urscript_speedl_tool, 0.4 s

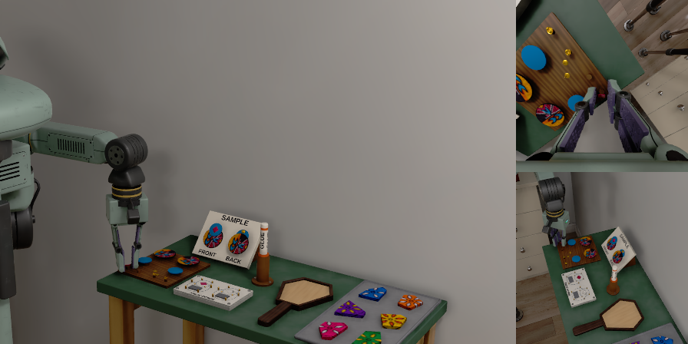R -264 730 1736, 0 100 0, -95 0 -31, 19. Camera 757, 1 29 96, 100 -3 0

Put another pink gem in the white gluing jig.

speedl(in_tool([0.000, 0.000, 0.001, 0.00, 0.00, 0.00]), a=5)
rq_move(233)
